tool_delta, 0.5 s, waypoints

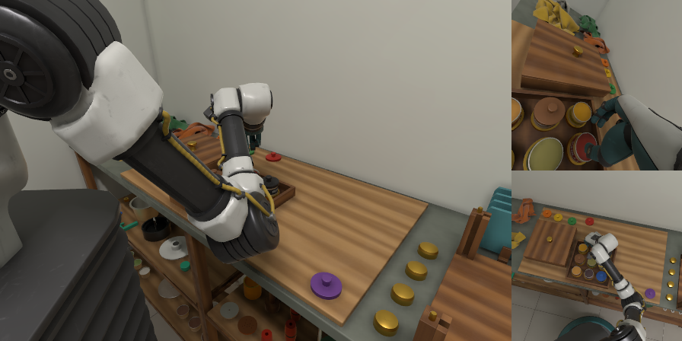R -45 353 758, 0 100 0, -21 0 98, 34, tips 15 22 125, 23 71 125, 7 71 125, -10 40 66, -21 39 60. Base. Camera 456, -2 45 89, 100 3 0

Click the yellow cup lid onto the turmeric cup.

R502502500500500500501t500500500i500500500m500500500r500500500l500500500 B567576431
